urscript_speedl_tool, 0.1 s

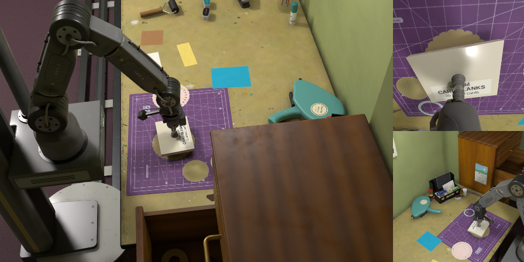R -139 1262 1025, 0 100 0, -25 0 97, 0. Base. Camera 1301, -4 77 64, 100 5 0

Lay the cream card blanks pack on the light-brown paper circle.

speedl(in_tool([0.018, -0.006, 0.070, 0.00, 0.00, 0.00]), a=5)
rq_move(255)
set_base([0.000, 0.000, 0.00])
